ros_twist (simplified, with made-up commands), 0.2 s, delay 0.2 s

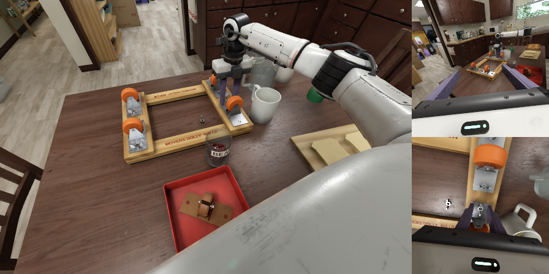R 579 -379 67, -1 0 -100, -16 -99 0, 40. L 435 345 308, 48 -86 -17, -87 -48 -1, 128. Base. Head -29 50. Camera 137 -37 504, 56 -30 -77, -48 -88 0

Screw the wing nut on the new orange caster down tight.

right_twist: {linear: {x: 0.007, y: 0.011, z: 0.019}, angular: {x: 0.00, y: 0.00, z: 0.00}}
right_gripper: {position: 0.046}
left_twist: {linear: {x: 0.000, y: 0.000, z: 0.000}, angular: {x: 0.00, y: 0.00, z: 0.00}}
left_gripper: {position: 0.128}
cmd_vel: {linear: {x: 0.000, y: 0.000}, angular: {z: 0.00}}
head: {pan: 0.00, tilt: 0.00}
